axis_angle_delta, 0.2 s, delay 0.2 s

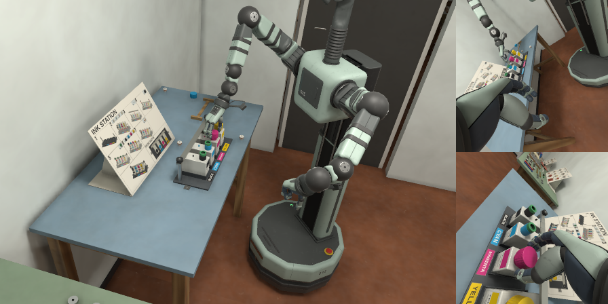R 498 -111 943, 0 -1 -100, 91 42 -1, 48, tips 12 9 104, 20 70 105, 5 70 105, -9 34 55. L 454 428 1011, 0 0 -100, 0 100 0, 39, tips 13 -14 105, 20 -65 105, 5 -65 105, -8 -34 56. Base. Camera 1070 1144 1864, -37 -72 -59, -91 41 7

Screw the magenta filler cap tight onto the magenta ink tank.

right position: 0.2 0.0 0.1; rotation: 0.01 0.00 1.00 49.0; gripper: 4.9; thumb: 0.0 0.0 0.0; index: 0.0 -0.1 0.0; middle: 0.0 0.0 0.0; ring: 0.0 0.0 0.1
left position: 0.0 0.0 0.0; gripper: 3.8; thumb: 0.0 0.0 0.0; index: 0.0 0.0 0.0; middle: 0.0 0.0 0.0; ring: 0.0 0.0 0.0
base: 0.0 0.0 0.0
